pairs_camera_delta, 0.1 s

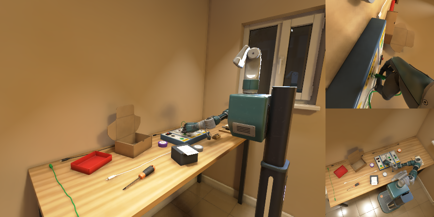R 173 191 1280, -45 35 82, -88 -1 -48, 0, tips 18 36 106, 18 57 108, 6 45 63, -10 43 55, -22 42 51. Base. Camera 453, 2 -99 -16

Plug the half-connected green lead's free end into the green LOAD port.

position x=+2 y=+10 z=+0 rotation rx=-0.2 ry=+0.1 rz=-0.3 grip=-1 thumb thumb_x=+3 thumb_y=+25 thumb_z=-18 index index_x=+6 index_y=-24 index_z=-19 middle middle_x=+0 middle_y=+0 middle_z=+0 ring ring_x=+0 ring_y=+0 ring_z=+0 little little_x=+0 little_y=+0 little_z=+0
